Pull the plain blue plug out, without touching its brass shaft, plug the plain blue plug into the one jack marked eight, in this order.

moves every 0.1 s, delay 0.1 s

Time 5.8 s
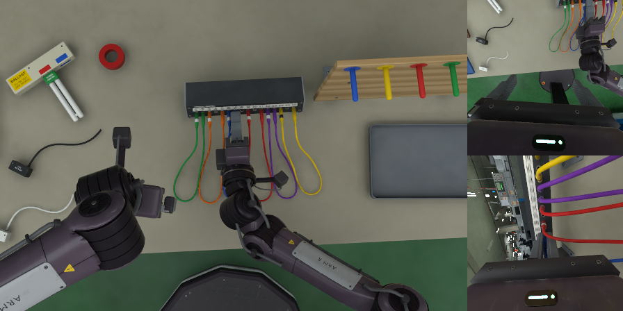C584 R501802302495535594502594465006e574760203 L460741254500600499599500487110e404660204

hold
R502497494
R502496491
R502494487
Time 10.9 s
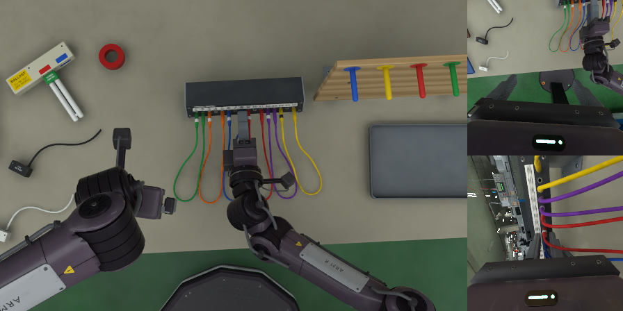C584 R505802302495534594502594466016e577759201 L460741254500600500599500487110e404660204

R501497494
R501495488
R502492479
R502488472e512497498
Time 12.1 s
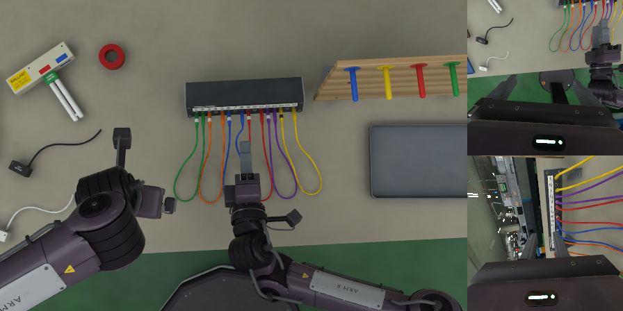C584 R506784283495535594502594465030e587754202 L460741254500600500599500487110e404660204

hold
hold
hold
hold
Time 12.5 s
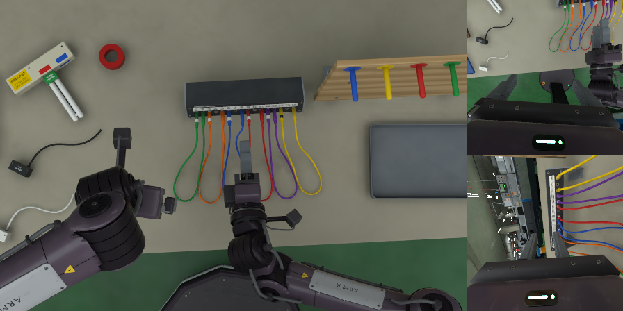C584 R506784283495534594502594466030e587754202 L460741254500600500599500487110e404660204

hold
hold
hold
hold
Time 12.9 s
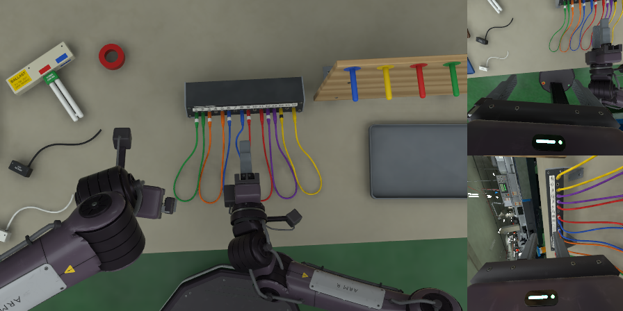C584 R506784283495534594502594466030e587754202 L460741254500600500599500487110e404660204

hold
hold
hold
hold
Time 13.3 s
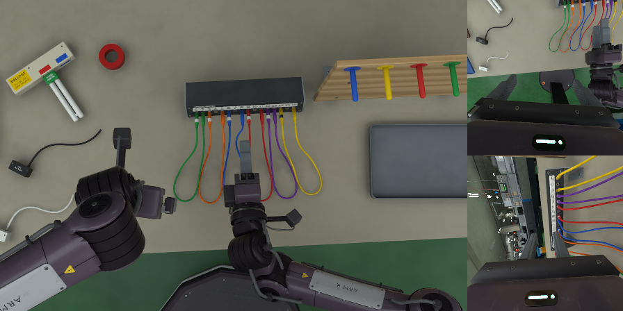C584 R506784283495534594502594466030e587754202 L460741254500600500599500487110e404660204

done
